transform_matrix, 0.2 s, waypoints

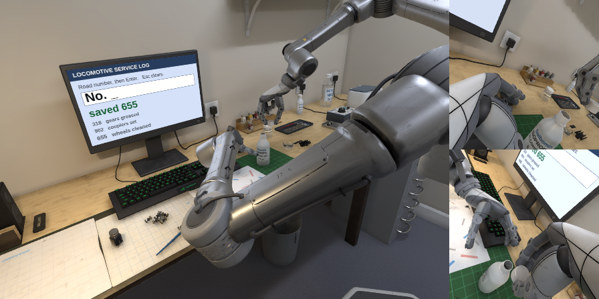R 627 35 184, 0 0 -100, 77 63 0, 20, tips 15 31 134, 25 67 135, 7 67 136, -11 46 60. L 646 137 103, -13 -90 -42, -99 14 0, 104, tips 9 9 133, 25 -111 135, 7 -111 135, -10 -100 133. Camera -21 658 505, 76 -48 -44, -56 -83 -8
right matrix: -0.633 0.774 -0.001 0.627 0.774 0.633 0.004 0.035 0.003 0.002 -1.000 0.184; gripper: 0.020; thumb: 0.015 0.031 0.134; index: 0.025 0.067 0.135; middle: 0.007 0.067 0.136; ring: -0.011 0.046 0.060
left matrix: -0.061 -0.990 -0.126 0.646 -0.418 0.140 -0.897 0.137 0.906 -0.002 -0.423 0.103; gripper: 0.104; thumb: 0.009 0.009 0.133; index: 0.025 -0.111 0.135; middle: 0.007 -0.111 0.135; ring: -0.010 -0.100 0.133

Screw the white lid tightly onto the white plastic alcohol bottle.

right matrix: -0.632 0.775 -0.001 0.627 0.775 0.632 0.004 0.035 0.004 0.002 -1.000 0.184; gripper: 0.005; thumb: 0.013 0.043 0.131; index: 0.024 0.062 0.134; middle: 0.006 0.062 0.133; ring: -0.011 0.045 0.061
left matrix: -0.061 -0.990 -0.126 0.646 -0.419 0.140 -0.897 0.137 0.906 -0.002 -0.423 0.103; index: 0.025 -0.112 0.135; middle: 0.007 -0.112 0.135; ring: -0.011 -0.108 0.132
